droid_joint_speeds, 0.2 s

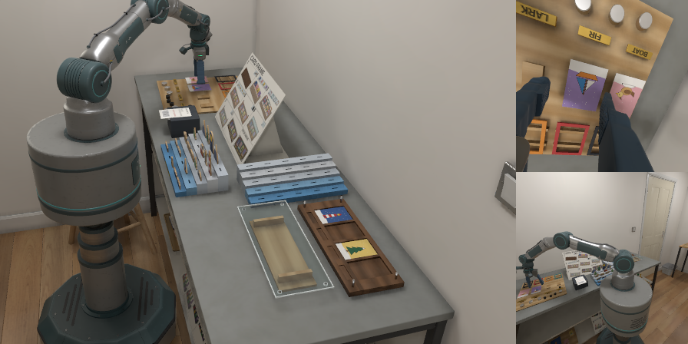R joints -60 65 53 7 55 49, 393 680 70, -3 16 -99, -11 98 17, 77. Torso joints 194. Base. Camera 351 -1638 974, 12 85 -52, 99 -12 3

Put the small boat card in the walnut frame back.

[-0.03, 0.15, -0.22, -0.01, 0.06, 0.04, 0.15, 0.000, 0.000, 0.000, 0.00]
